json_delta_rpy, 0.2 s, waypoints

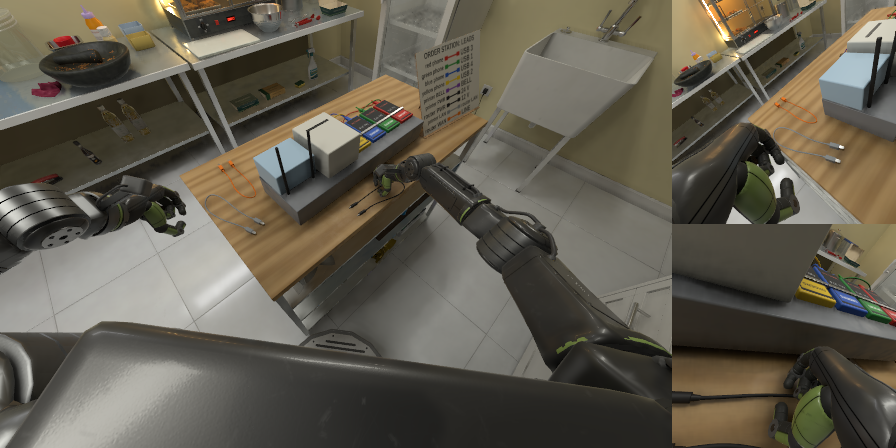R 649 -72 -2, -7 18 -98, 93 36 0, 9, tips 18 29 106, 18 64 108, 7 43 74, -10 40 66, -22 39 59. L 324 373 195, 10 -23 -97, -90 -43 1, 9, tips 18 -30 106, 18 -64 108, 6 -43 74, -10 -40 66, -22 -40 59. Base. Head 7 57. Camera 92 10 605, 54 7 -84, 12 -99 0

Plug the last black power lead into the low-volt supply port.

{"right": {"position": {"x": 0.0, "y": 0.6, "z": -9.8}, "rotation": {"roll": 0.0, "pitch": -0.1, "yaw": 0.0}, "thumb": {"thumb_x": -0.3, "thumb_y": -0.7, "thumb_z": -0.4}, "index": {"index_x": 0.0, "index_y": 0.1, "index_z": 0.1}, "middle": {"middle_x": 0.0, "middle_y": 0.0, "middle_z": 0.1}, "ring": {"ring_x": 0.7, "ring_y": 0.0, "ring_z": 0.1}, "little": {"little_x": 0.2, "little_y": 0.0, "little_z": 0.1}}, "left": {"position": {"x": -0.1, "y": 0.0, "z": 0.0}, "thumb": {"thumb_x": 0.0, "thumb_y": 0.2, "thumb_z": 0.0}, "index": {"index_x": 0.0, "index_y": 0.0, "index_z": -0.1}, "middle": {"middle_x": -0.1, "middle_y": 0.0, "middle_z": 0.1}, "ring": {"ring_x": 0.0, "ring_y": -0.2, "ring_z": -0.4}, "little": {"little_x": 0.2, "little_y": 0.0, "little_z": 0.1}}, "base": {"forward": -0.1, "left": 0.2, "turn_left": 0.0}}
